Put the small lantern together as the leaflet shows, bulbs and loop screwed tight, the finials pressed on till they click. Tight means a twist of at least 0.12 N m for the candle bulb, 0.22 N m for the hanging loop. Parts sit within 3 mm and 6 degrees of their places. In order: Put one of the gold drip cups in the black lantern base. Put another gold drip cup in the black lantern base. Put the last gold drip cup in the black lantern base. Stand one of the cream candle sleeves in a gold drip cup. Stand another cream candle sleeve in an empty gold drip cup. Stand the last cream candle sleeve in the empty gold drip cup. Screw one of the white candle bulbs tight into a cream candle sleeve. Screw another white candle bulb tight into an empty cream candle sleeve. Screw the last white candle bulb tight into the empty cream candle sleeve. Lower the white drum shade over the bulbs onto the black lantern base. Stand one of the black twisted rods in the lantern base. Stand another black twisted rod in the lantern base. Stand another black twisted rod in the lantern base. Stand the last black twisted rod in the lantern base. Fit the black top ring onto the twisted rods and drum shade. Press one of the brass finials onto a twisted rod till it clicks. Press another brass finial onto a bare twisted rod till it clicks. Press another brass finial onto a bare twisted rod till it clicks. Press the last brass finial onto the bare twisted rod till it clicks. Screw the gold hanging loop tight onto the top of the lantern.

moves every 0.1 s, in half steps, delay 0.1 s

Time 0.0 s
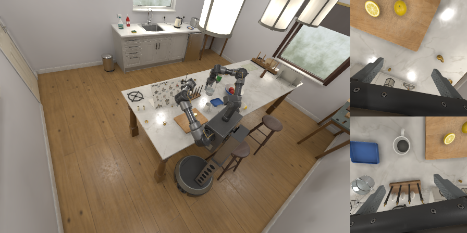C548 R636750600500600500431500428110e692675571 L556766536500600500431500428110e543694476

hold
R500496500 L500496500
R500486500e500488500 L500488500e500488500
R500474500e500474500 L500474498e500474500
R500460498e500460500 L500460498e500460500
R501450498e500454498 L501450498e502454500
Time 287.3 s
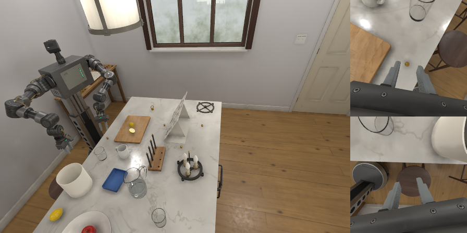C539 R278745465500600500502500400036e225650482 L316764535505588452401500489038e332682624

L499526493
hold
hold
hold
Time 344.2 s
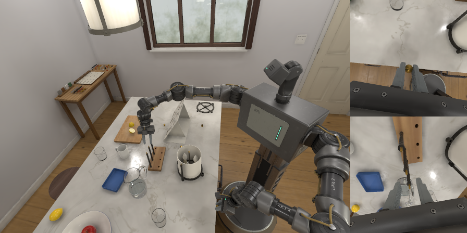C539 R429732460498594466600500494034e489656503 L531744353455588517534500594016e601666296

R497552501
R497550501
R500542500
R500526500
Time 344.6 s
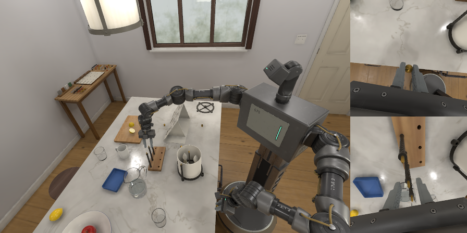C539 R429743460498594466600500493034e489662501 L530744353455588517534500594016e601666296

hold
hold
hold
R502500501500500500466
hold
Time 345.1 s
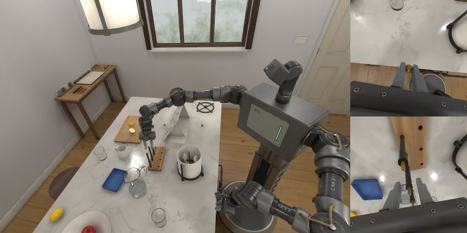C539 R429746460498594466600500493034e489664500 L531744353455588517534500594016e601666296

hold
hold
hold
hold
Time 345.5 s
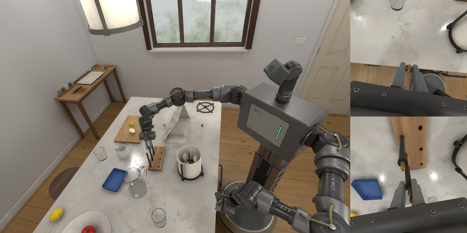C539 R429746460498594466600500493014e489664500 L531744353455588517534500594016e601666296

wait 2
R500470500
R501440498500498500500
R510420494499490502500
R523420492499480502500
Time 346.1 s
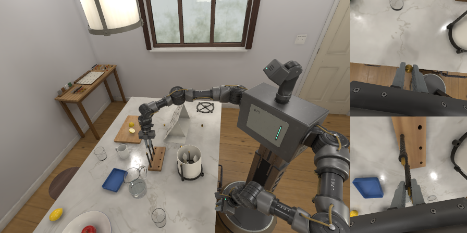C539 R429741460498594466600500494014e489661501 L530744353455588517534500594016e601666296

R539434487498460499500
R547448484499444497500
R557456478500432500500e503452474
R561456476500426500500e503440477
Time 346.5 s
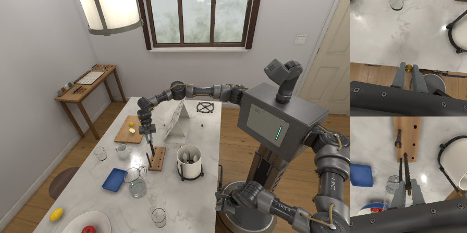C539 R435728458506594466598500517014e489653501 L531744353455588516534500594016e601666296

R566456479500426500500e505440473
R567454481500426500500e506444464
R566456483500426500500e506448463
R564456482500424500500
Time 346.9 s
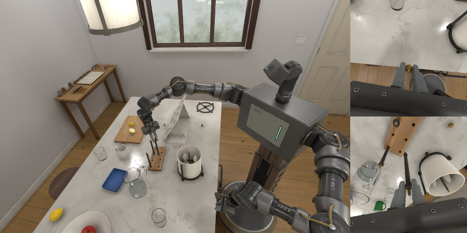C539 R447720454521594473578500562014e490642497 L531744353455588517534500594016e601666296

R562456481500424500500
R562456481501426498500
R562456481501426498500
R561456483501426498500
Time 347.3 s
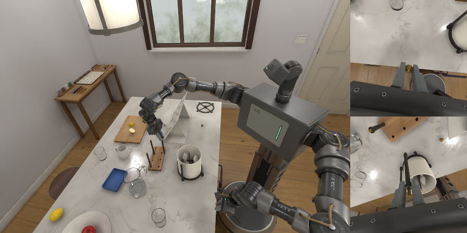C539 R459711451532594487537500593014e492631490 L530744353455588517534500594016e601666296

R560456482500426500500
R559458484500426500500
R559462484500426500500
R557464483500426500500e534442462
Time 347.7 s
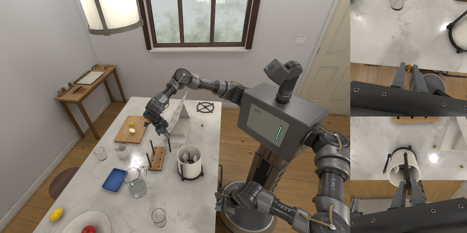C539 R471703447534594504487500599014e496621482 L531744353455588517534500594016e601666296

R555468482500424500500
R555470482501426498500
R555474482501426498500
R555474482498426499500
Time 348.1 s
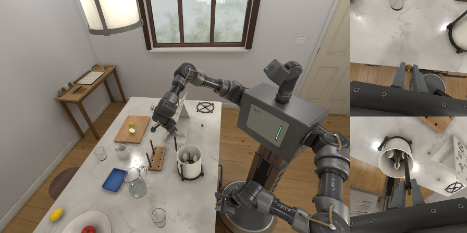C539 R482697444527594521440500580014e503610475 L531744353455588517534500594016e601666296

R552476483498426499500
R553476481500426500500
R552480480500426500500
R553486478500426500500
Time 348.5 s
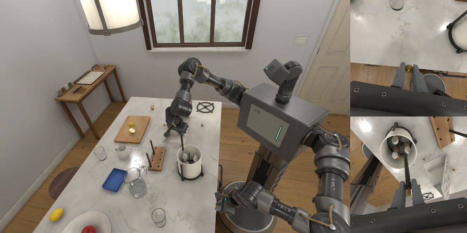C539 R492692440514594532409500540014e510601470 L531744353455588517534500594016e601666296

R553496478501428498500
R552506476501426498500
R552512476500426500500
R552516476498426499500
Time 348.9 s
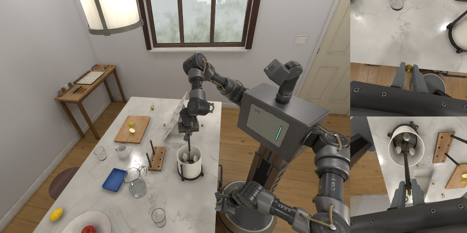C539 R502691436497594535400500491014e516596466 L531744353455588517534500594016e601666296

R552516476498428499500
R552516476501428498500
R547516475500432500500
R542520477500436500500
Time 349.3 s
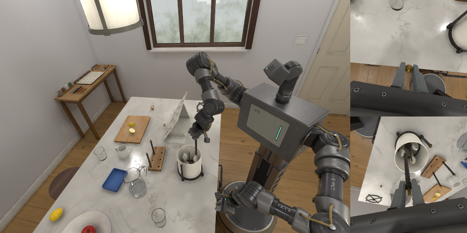C539 R512695431480594529417500444014e520593462 L531744353455588517534500594016e601666296

R535528482500450500500
R527542487501466498500e500514466
R517564493501482498500e486534454
R506586497e472556446
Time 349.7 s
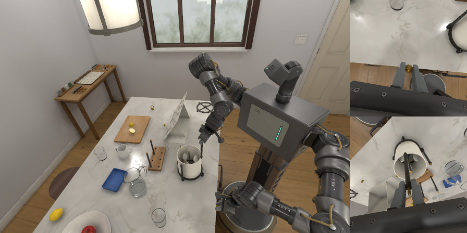C539 R520700427471594520443500418014e522594456 L531744353455588517534500594016e601666296

R500598500e465572443
R500598500e469576444
R500598500e463590451
R502594501e461596459
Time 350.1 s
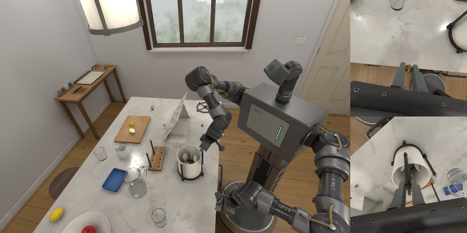C539 R520718427471594520445501416014e516607445 L531744353455588517534500594016e601666296

R501580503e462590473
R502562501e467578485
R502534501
R502512501
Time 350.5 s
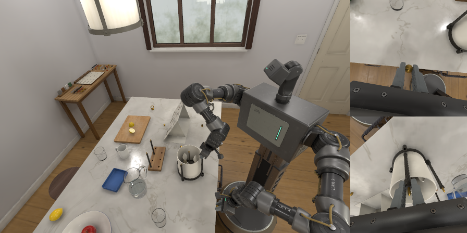C539 R520735427471594520445501417014e509625439 L531744353455588517534500594016e601666296

hold
hold
hold
R500500500
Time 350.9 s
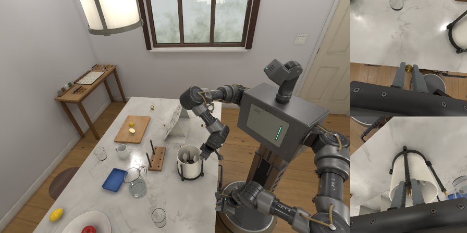C539 R521737427471594519445500417014e508627439 L531744353455588517534500594016e601666296

R500506500
R500510500
R502512501498500499500
R503510499
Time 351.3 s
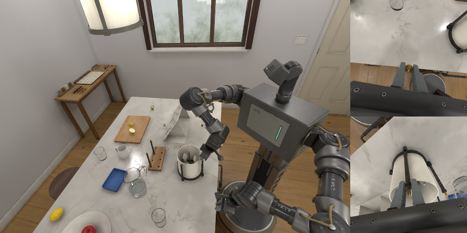C539 R520738427471594519445500417014e508628438 L531744353455588517534500594016e601666296

R502512501
R500512500
R500512500
R500510500
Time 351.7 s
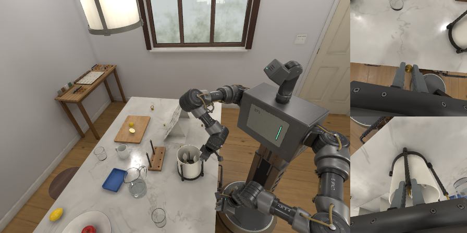C539 R521740427472594519445500417014e507630438 L531744353455588517534500594016e601666296

R502510501
R502512501
R502512501
R500512500
